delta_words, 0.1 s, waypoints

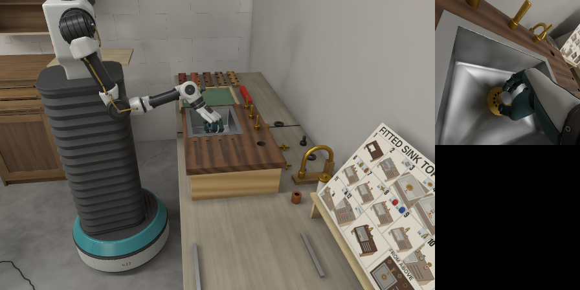R -16 699 1204, 0 100 0, 93 0 -38, 30, tips 15 24 125, 23 69 125, 7 69 125, -10 40 66, -22 39 59. Base. Camera 786, 0 54 84, 100 -1 0

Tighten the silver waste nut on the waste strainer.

R right 0 cw 5 close 20t500505500i500497500m500494500r500500500l500500499 B500500500
